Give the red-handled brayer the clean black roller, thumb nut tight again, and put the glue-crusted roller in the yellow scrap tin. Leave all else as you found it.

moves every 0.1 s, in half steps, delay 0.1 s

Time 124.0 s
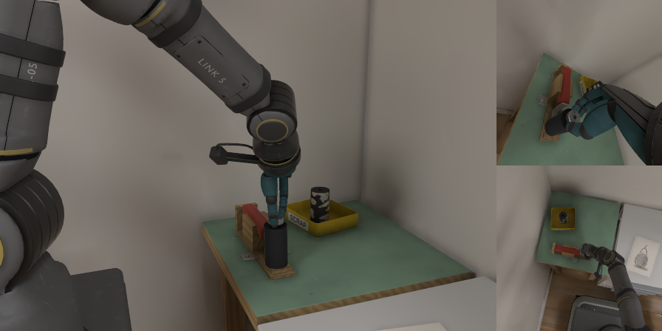C515 R513569423499600499536501593018t513523604i520555605m505554605e455477358

R500498500501566498500
R500500500501554498500
R500500500500550500500
R500500500502548501500
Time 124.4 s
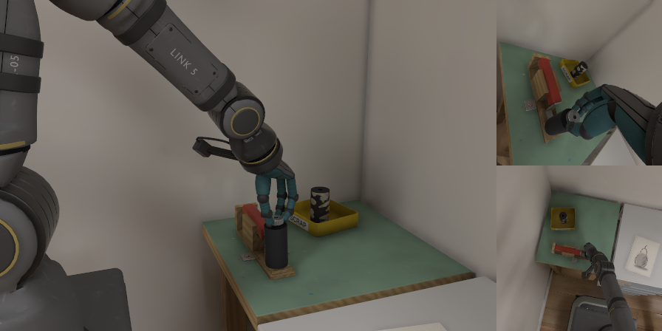C515 R513569423500600499568501573018t513523604i520555605m505554605e450476359

R500500500502554501500
R502498501500564500500
R503498499498572499500
R504498500499580497500
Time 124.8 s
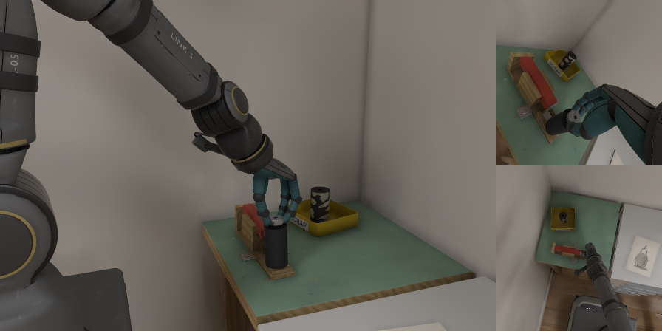C515 R512569423499600500587501550018t512523604i520555605m505554605e450476360

R504498500499598497500
R504498500501618498500
R503498499500634500500e546524571
R503498499498642499500
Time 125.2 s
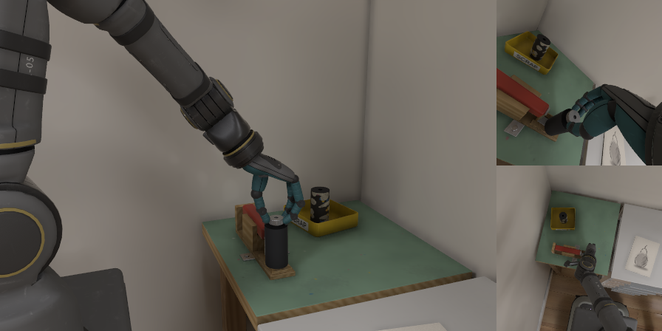C515 R513569423499600501600501498018t512523604i520555605m505554605e454478367

R500500500498644499500
R498500499497644501500
R498500496497644501500
R498500496499644502500
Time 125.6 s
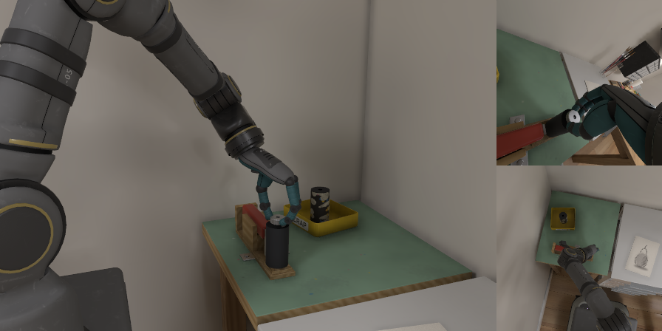C515 R513569424500600501570500428018t512523604i520555605m505554605e463485380

R498500499499634502500
R498500499499620502500t502510498i500495499m500495498
R498498499499584502500t501504499i500498499m500498499
R499498497499548502500t500499500i500501500m500501500
